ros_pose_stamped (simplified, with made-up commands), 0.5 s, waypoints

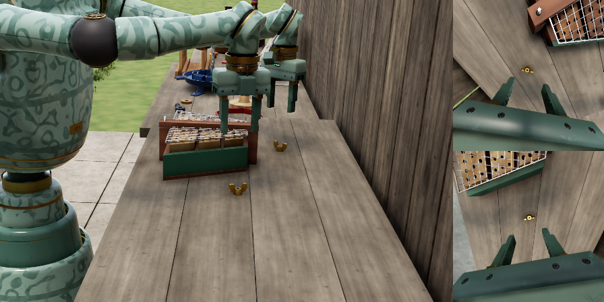R 607 -121 152, 0 0 -100, 84 55 0, 55. L 630 196 122, 1 -1 -100, -90 44 -1, 56. Base. Camera 911 -1284 518, -26 91 -33, 96 28 4
right_pose: {position: {x: 0.6066, y: -0.1213, z: 0.1518}, orientation: {x: 0.475, y: 0.880, z: -0.001, w: 0.001}}
right_gripper: {position: 0.0550}
left_pose: {position: {x: 0.6301, y: 0.1965, z: 0.1225}, orientation: {x: -0.528, y: 0.849, z: -0.006, w: 0.003}}
left_gripper: {position: 0.0559}
base: {forward: 0.0000, left: 0.0000, turn_left: 0.000}

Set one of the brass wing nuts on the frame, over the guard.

right_pose: {position: {x: 0.6064, y: -0.1209, z: 0.1518}, orientation: {x: 0.474, y: 0.881, z: -0.001, w: 0.001}}
left_pose: {position: {x: 0.6347, y: 0.1978, z: 0.0229}, orientation: {x: -0.551, y: 0.834, z: -0.007, w: 0.004}}
base: {forward: 0.0000, left: 0.0001, turn_left: 0.000}
